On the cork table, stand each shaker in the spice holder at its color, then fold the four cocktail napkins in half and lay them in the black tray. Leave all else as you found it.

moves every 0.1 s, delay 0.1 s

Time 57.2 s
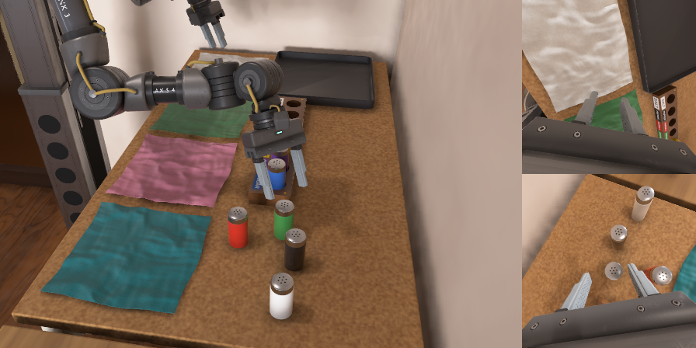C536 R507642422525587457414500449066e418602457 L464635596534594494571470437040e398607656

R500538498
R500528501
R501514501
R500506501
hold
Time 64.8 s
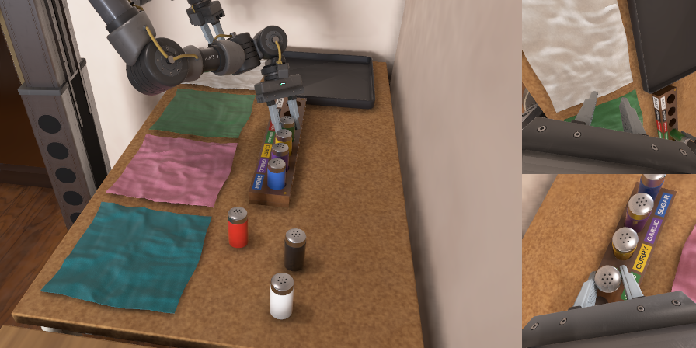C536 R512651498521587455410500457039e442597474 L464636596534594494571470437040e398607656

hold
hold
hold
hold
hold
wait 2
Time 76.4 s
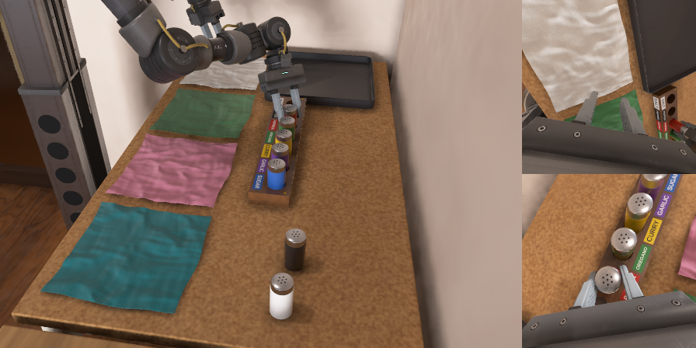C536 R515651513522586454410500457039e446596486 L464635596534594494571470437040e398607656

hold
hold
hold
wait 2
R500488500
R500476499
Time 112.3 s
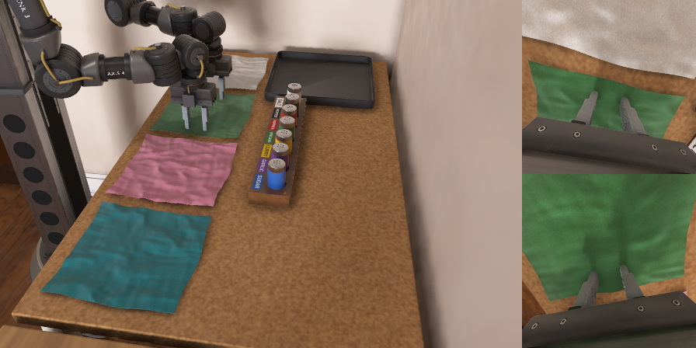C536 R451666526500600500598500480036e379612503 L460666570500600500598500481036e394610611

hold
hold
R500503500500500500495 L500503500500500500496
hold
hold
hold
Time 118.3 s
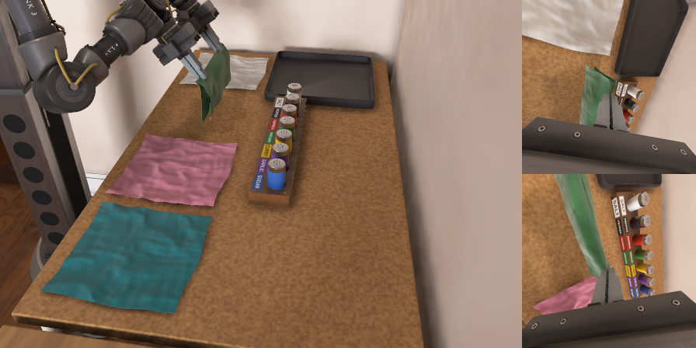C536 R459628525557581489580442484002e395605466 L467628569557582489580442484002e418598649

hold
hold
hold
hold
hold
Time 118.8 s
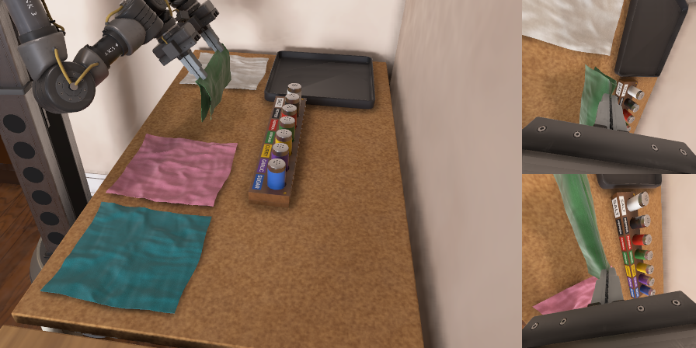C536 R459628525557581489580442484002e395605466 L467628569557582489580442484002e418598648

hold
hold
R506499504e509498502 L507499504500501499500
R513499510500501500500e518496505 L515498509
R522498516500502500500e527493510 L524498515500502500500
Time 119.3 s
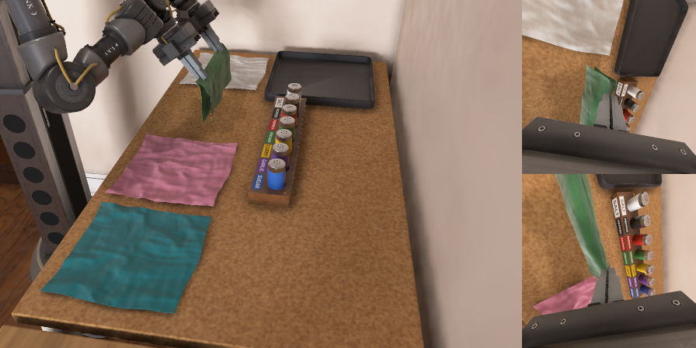C536 R460628525557581489580442484002e398605467 L469628570557581489579442483002e416599649

R526498519500502500500e527494517 L528497518
R528497520500502500500e525495522 L531497521500502500500
R527497521500502501500e522496525 L532496521500502499500
R527497521500502501500e522495526 L532497521500502500500
R527497521500502500500 L532497520500502500500
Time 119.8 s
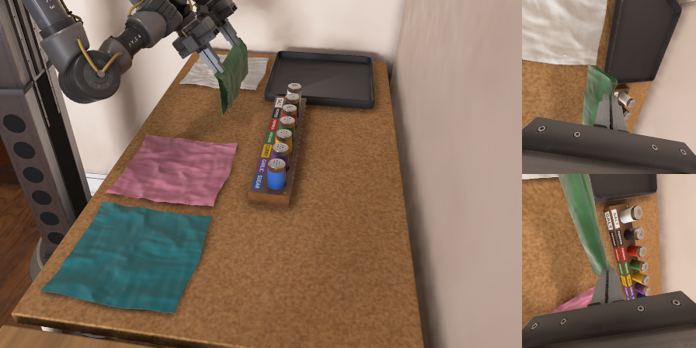C536 R472627534556582487580443482002e409602477 L482627578556582487580443481002e399609635

R528497521500502500500 L533497521500502500500
R528497521501502500500 L533497521501502500500
R528498521501502501500 L533497521501502500500
R528497521500502501500 L532497521501502500500
R528497521500502501500 L530497520500502500500
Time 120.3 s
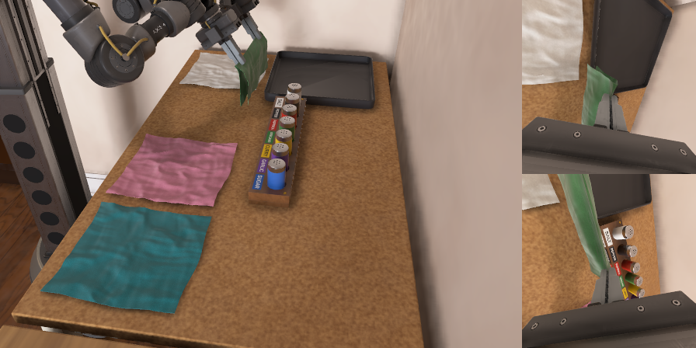C536 R486626545555582485580443479002e420598489 L498626588554583485579444478002e399609616

R526497520500502500500 L530497520500502500500
R521498516500502500500 L524498515
R514498511 L517498511
R507499506 L508498505
hold
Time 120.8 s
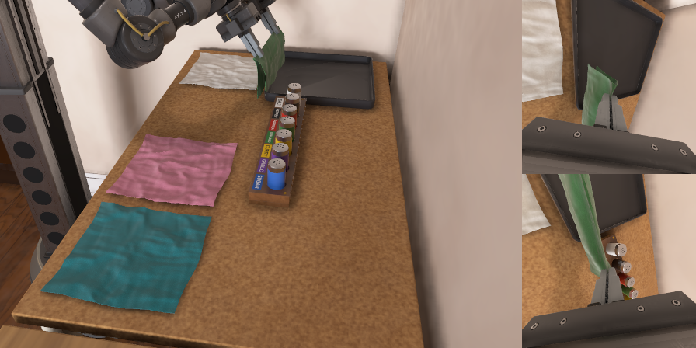C536 R496625552553583484580444476002e427592497 L509625596554583484579444476002e407606610

L499499500
hold
hold
B501500501
B509500510
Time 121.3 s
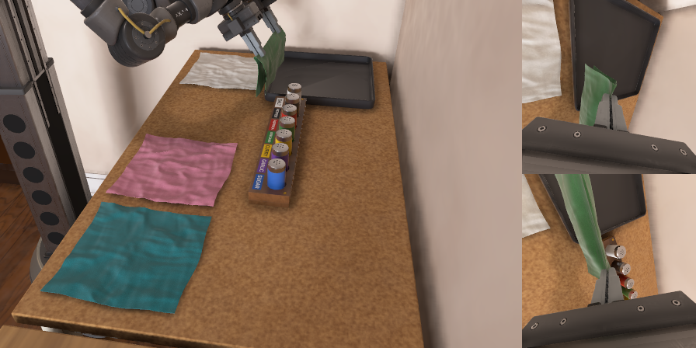C536 R496625553554583484579444476002e427592497 L509625596554583484579444476002e407606610

B522501526
R502501501 B535501541
L505504503 B538501544
B529501533
B515500517
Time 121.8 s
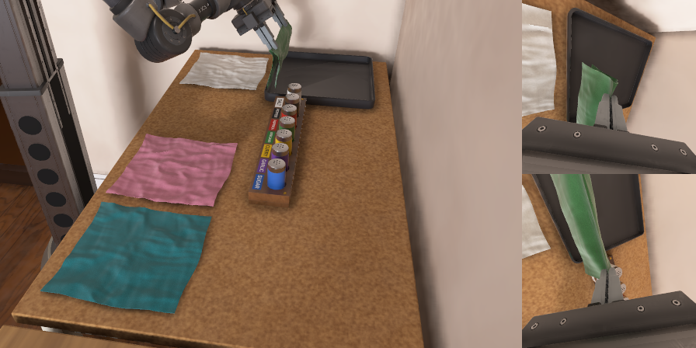C536 R511626569555583489582444485002e449592507 L519625613555583490581444485002e415606616

R493495497 L494495497 B513500502
B525500498
B540500499
B552500499
B557500499
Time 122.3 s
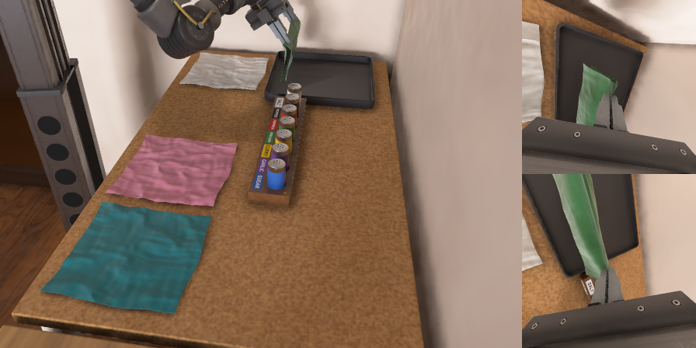C536 R520623571556582491581443486002e464592508 L528623615557582491581443486002e430606618

B556500499
B546500500
R491495498 B531500500
B514500500
hold
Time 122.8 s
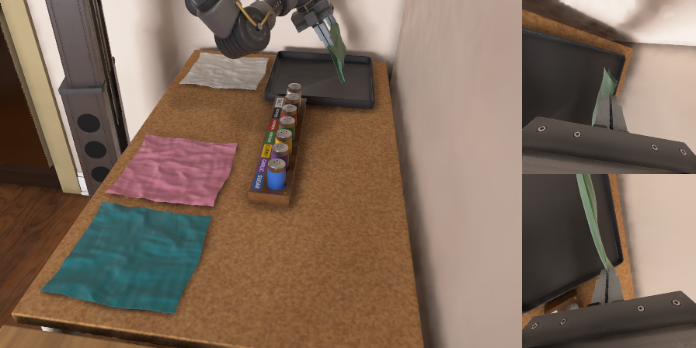C536 R548626573555583490582445486002e484593510 L555626618555583490582444486002e450606620

hold
hold
hold
L503502500
hold
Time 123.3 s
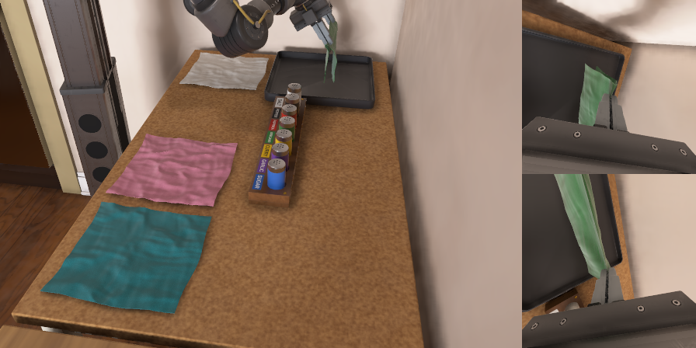C536 R547625573555583490582444486002e484592510 L554625618555583490582444486002e450606620

hold
hold
hold
hold
hold
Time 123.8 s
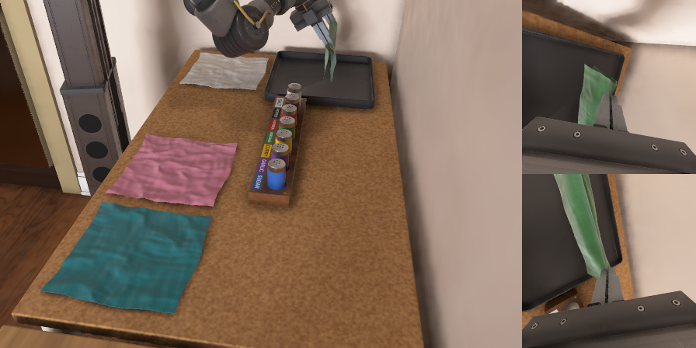C536 R546625573555583490582444486002e484592510 L554625618556583490581444486002e450606620

hold
hold
hold
hold
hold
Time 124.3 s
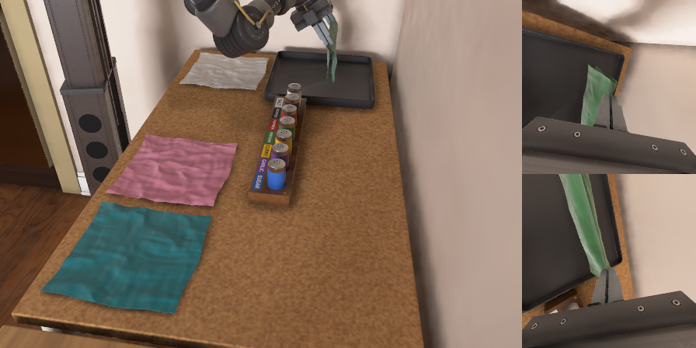C536 R546625573555583490582444486002e484592510 L554625618556583490581444486002e450606620

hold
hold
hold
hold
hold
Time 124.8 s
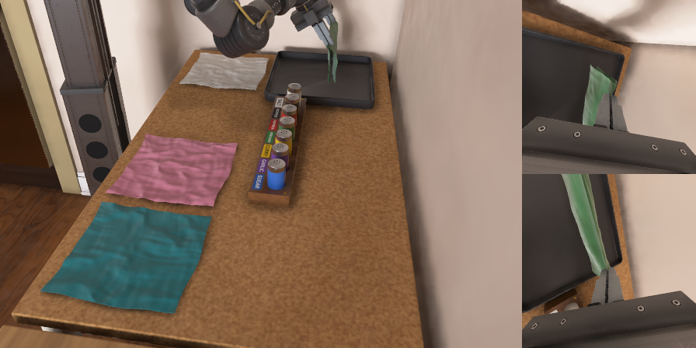C536 R546625573555583490582444486002e484592510 L554625618555583490581444486002e450606620

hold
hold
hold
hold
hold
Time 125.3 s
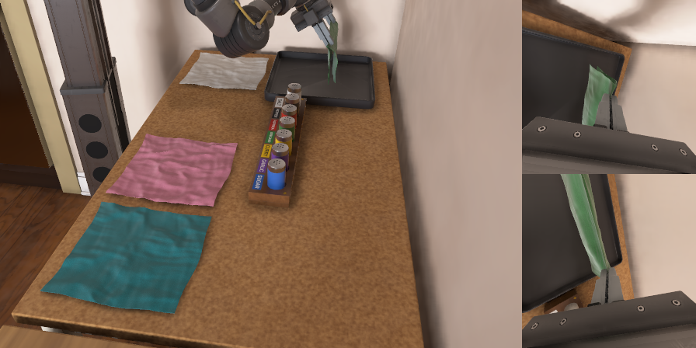C536 R546625573555583490582444486002e484592510 L554625618555583490581444486002e450606620

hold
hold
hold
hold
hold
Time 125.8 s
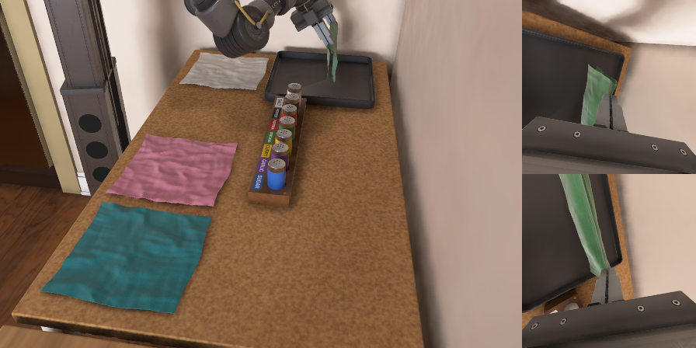C536 R546625573555583490582444486002e484592510 L554625618555583490581444486002e450606620

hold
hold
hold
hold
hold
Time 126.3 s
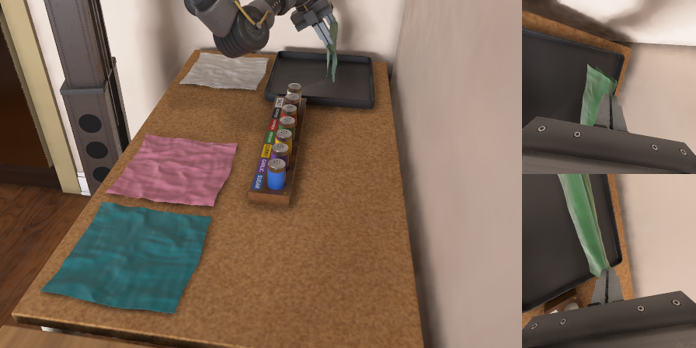C536 R546625573555583490582444486002e484592510 L554625618555583490581444486002e450606620

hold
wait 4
R508501499 L508501499
R517502498 L517502498
R528503497500500501500 L528503497500500501500
R534504497 L534504497500500502500
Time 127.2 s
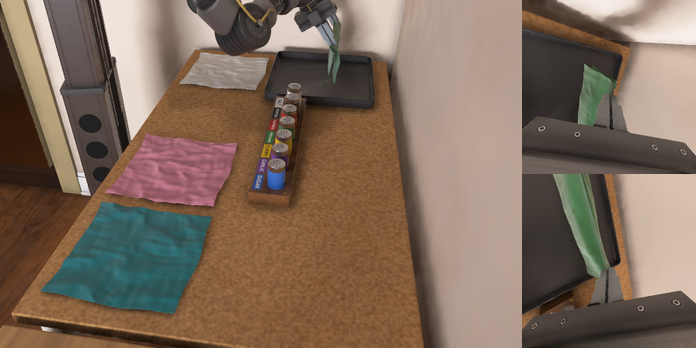C536 R551626573555583490582444486002e486590511 L559626617555583490582444486002e455604620

R537504497501500502500 L537504497
R537504497 L537504497501500501500
R536504496 L536504496501500501500
R535503496500500501500 L535504496
R529503497 L529503497500500501500
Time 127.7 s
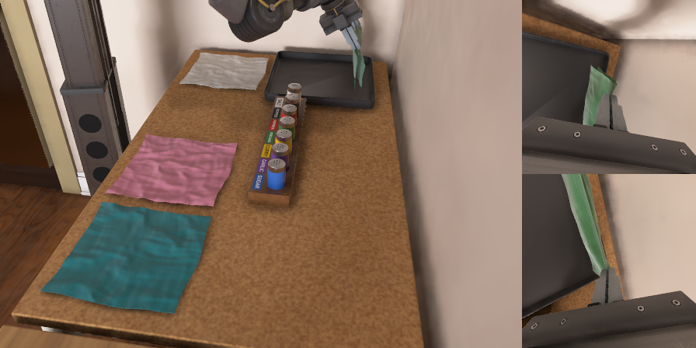C536 R569628571553584491583446486002e494582515 L577628615553585491583447485002e471594622

R520502498 L520502498
R510501499
L502500500
hold
hold
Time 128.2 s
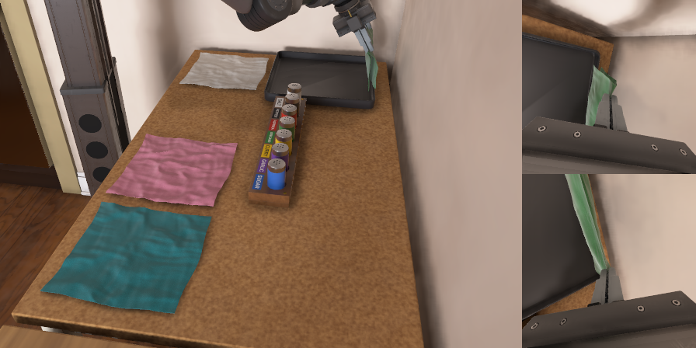C536 R575628570552585491584447486002e497579517 L582629615552585491584447485002e476590622

hold
hold
R500504499 L500504500
R499508499 L499507500
R498513500 L498512500
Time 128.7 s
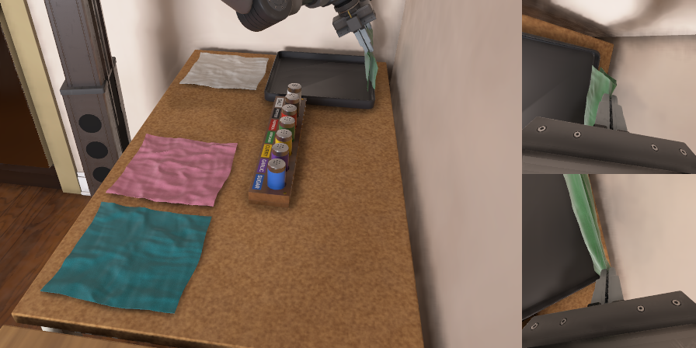C536 R575630570552585491584447486002e497579517 L582630615552585491584447485002e476590622

R496515500 L497514501
R493515501 L493515501
R490513501 L489513502
R487511502 L487511502
R485510502 L486510502
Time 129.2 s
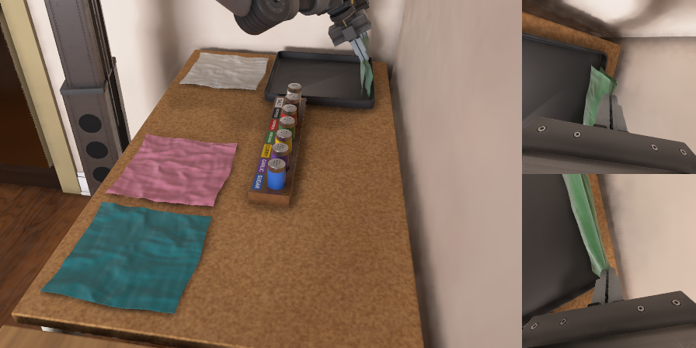C536 R571637571552585491584447486002e495581516 L579636615552585491584447485002e472593622

R485510502 L486510502
R486511502 L486511502
R487511502 L486511503
R486511502 L486511503
R486511502 L486511503e486509504
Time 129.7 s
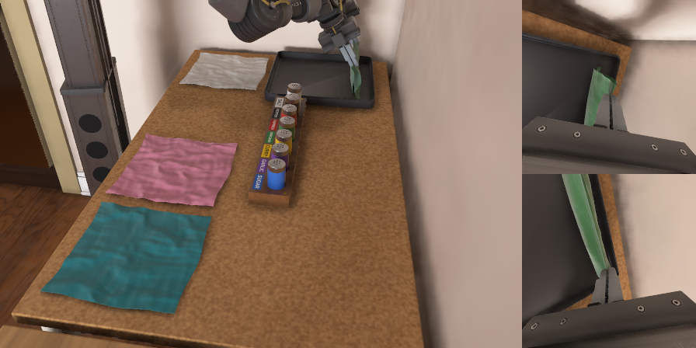C536 R564642572552585491584447486002e491585515 L572642617552585491584447485002e465598622

R487510502 L487511502
R487511502 L487511502
R487512502 L487512502499499499500
R487512502500500499500 L487512502
R488512502500500498500 L488512502500500498500
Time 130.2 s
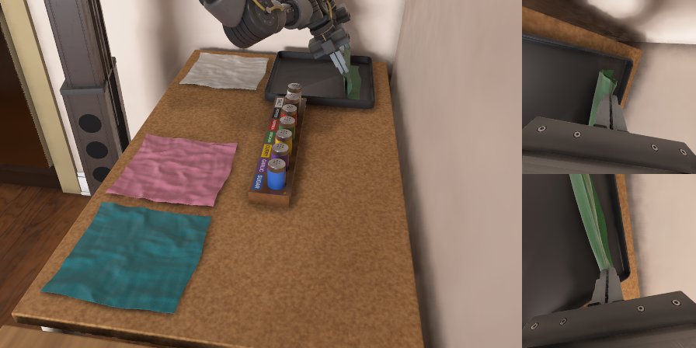C536 R558647573552585491583447486002e489588514 L566647617553584491583446486002e459602622

R488512502 L488512502
R488512502500500498500 L488513502500500498500
R488512502500500498500 L489512502
R488513501 L488513502499500498500
R488513501500500498500 L488512502
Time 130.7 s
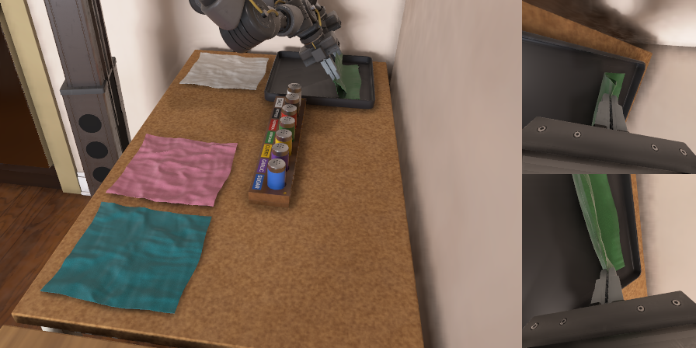C536 R552653574555583491582444486002e487590512 L560653618555583490582444486002e452605622

R488513502 L487513502500500498500
R488512502 L489511502
R488512502 L488513503
R488512502 L488512503
R488512502 L488512502
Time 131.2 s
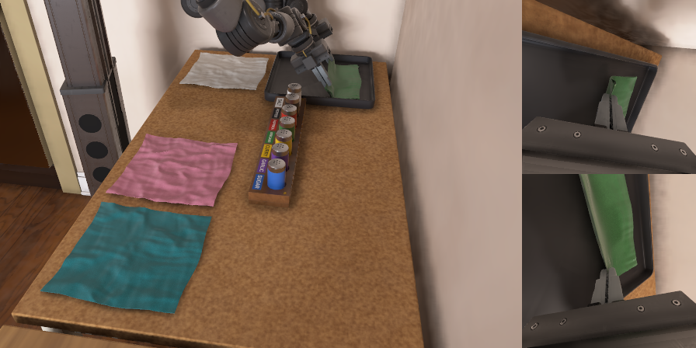C536 R547659575556582491581443486002e485591513 L555659620557582490581443486002e446608622

R490509501 L490509502
R493507501 L493507501
R496503501
hold
R500500500
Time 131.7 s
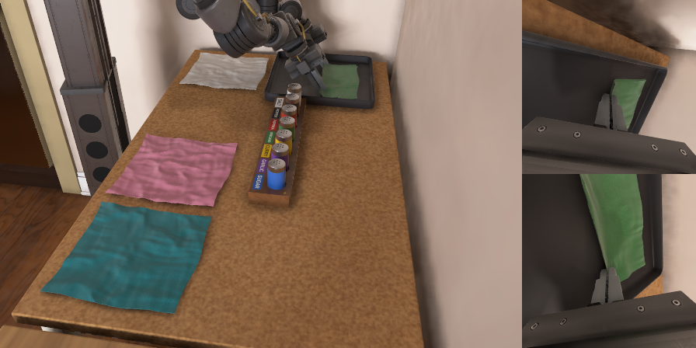C536 R544662576556582491581443486002e484592513 L552662620557582490581443486002e443609622

hold
hold
R500499500500500500514 L500500500500500500514
hold
hold
hold
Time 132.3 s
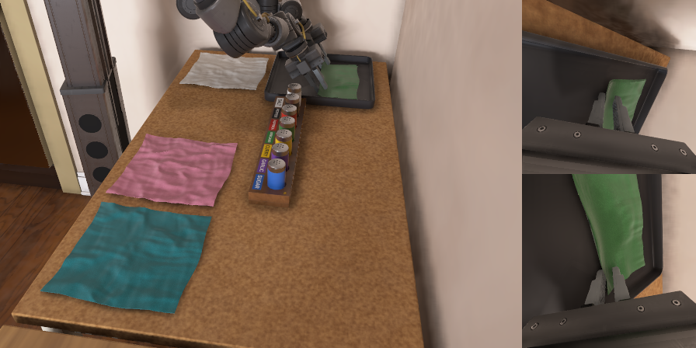C536 R544662576556582491581443486016e484592513 L552662620556582490581443486016e443609622

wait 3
R497496500 L496496501
R493492501499500499500 L493491501
R490487502 L489486502
R488483503 L488483501
R488481502 L487482502e487504500
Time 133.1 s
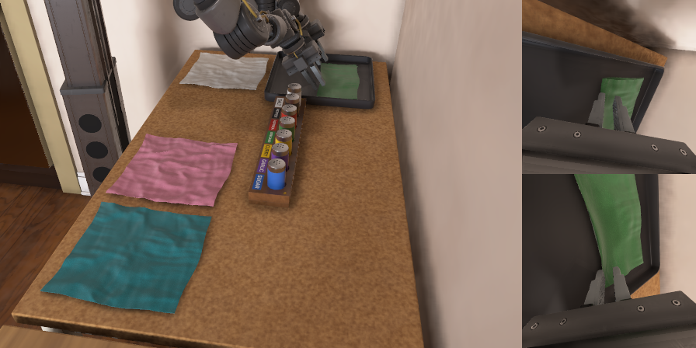C536 R541658576557582490580442486016e484593511 L548658621556582490581443486016e439610622

R487481501500500500524 L488481502499500500524e489503499
R489481501 L488481502
R489481502 L489481502
R489480502 L489480502
R489481502 L490481502
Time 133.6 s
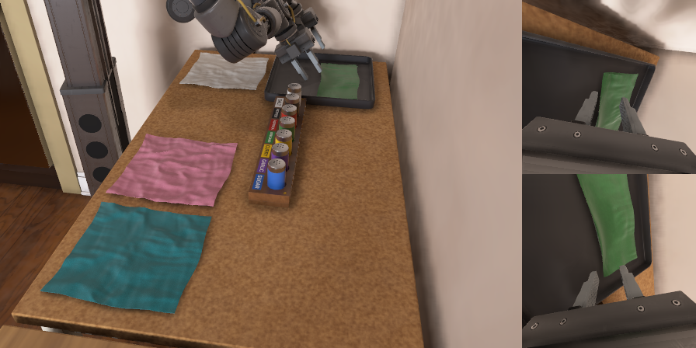C536 R535648577557582490581442486040e483594508 L543648622556582490581443487040e435611620

R492484502 L492485501
R495490501 L495489500
R498495500
hold
hold
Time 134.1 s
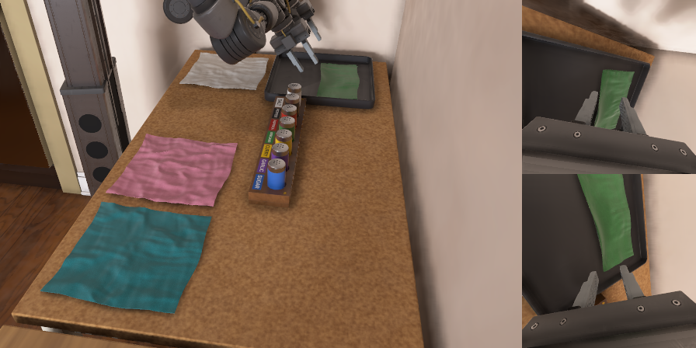C536 R533644577557582490581442486040e482594508 L540644622556582490581443487040e433611619

hold
hold
B496500502
B486500506
B472500512
L496497500 B458499519
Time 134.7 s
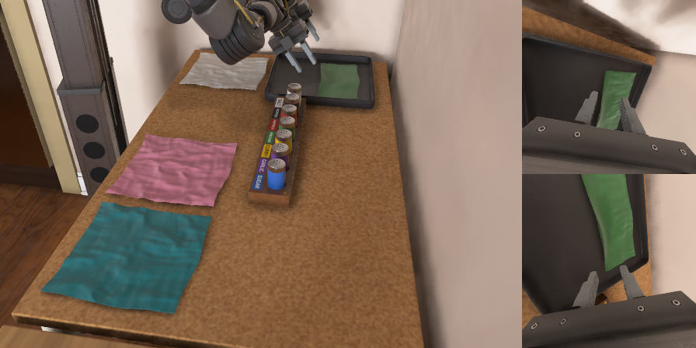C536 R528645579556582491581443487040e478594508 L535645623556582491581443488040e427611619

B446499525
R495497501 L495497501 B439498527
B437498527
B438498527
B444499522
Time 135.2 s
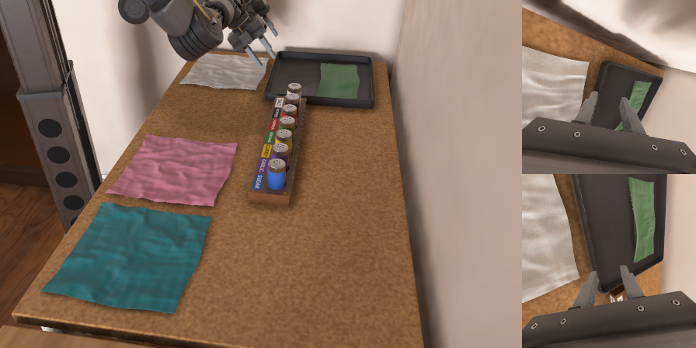C536 R495643587558582496581442495040e453594512 L497643632557582496582443496040e392611617

B454499518
R501500499 L501500499 B468500514
B482500509
hold
hold
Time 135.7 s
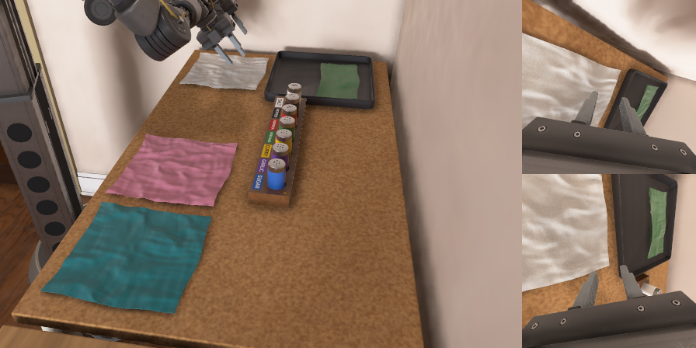C536 R479643589558581499581442499040e440594513 L479643634558582498582442499040e375611614

hold
hold
hold
hold
hold
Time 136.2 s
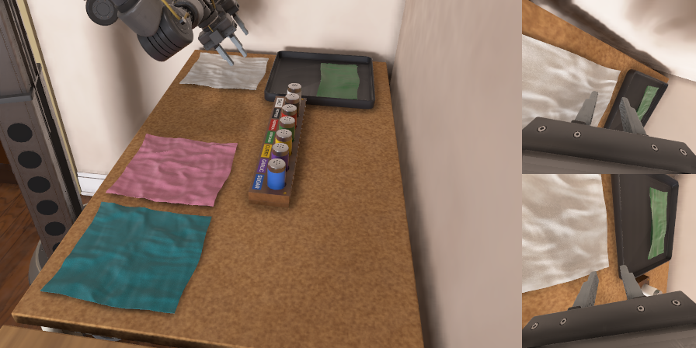C536 R479643589558582499582442499040e441594513 L480643634557582499582443499040e375611615

Re502498503
hold
Re504495507
Re504495509
Re505493512
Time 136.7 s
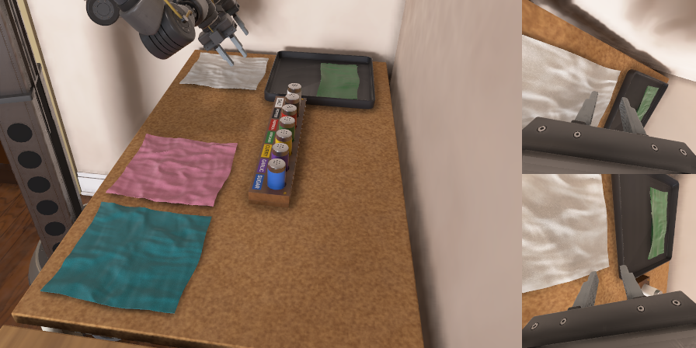C536 R479644589558581499581442498040e442592515 L480643634557582499582443499040e375611615

Re504493512
Re505492513
Re506491514
Re507489515
Re509486516
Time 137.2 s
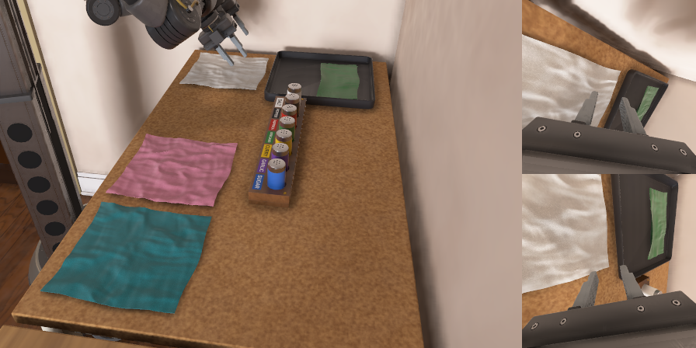C536 R480644589558581499581442498040e445588521 L480644634557582499582443499040e375611615

Re511483517
Re513480517
Re515477517
Re516474517
Re517472517
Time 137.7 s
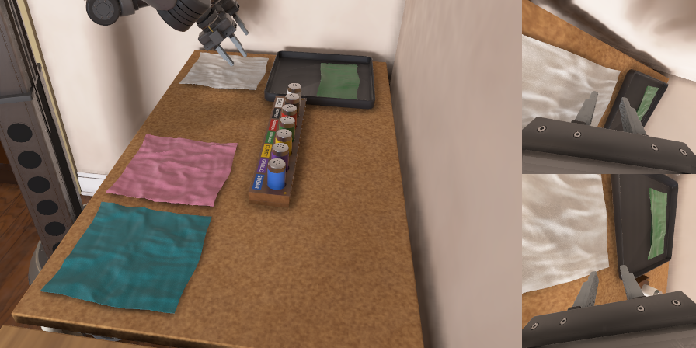C536 R480644589558581499581442499040e452578528 L480644634557582499582443499040e375611615

Re516470517
Re515468518
Re514466519
Re512466519
Re509467520
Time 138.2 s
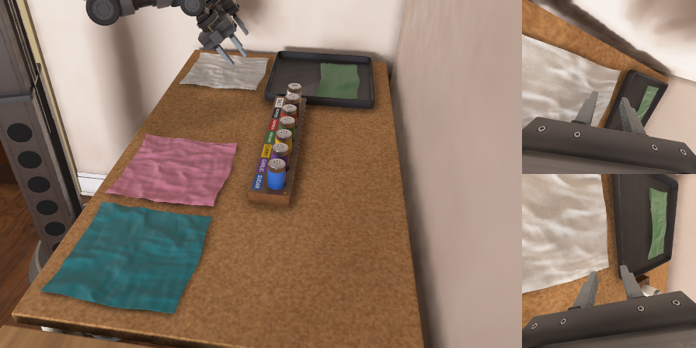C536 R480644589558581499581442499040e459563537 L480644634557582499582443499040e375611615

R496501500500501503500e505475516 L498501500500501502500
R492503501500502506500e502486509 L496504501501502505500
R487506502501504509500e500496503 L493506501501503508500
R484508503501504511500 L491508502501504511500
R482510503501504512500 L490509502501505512500
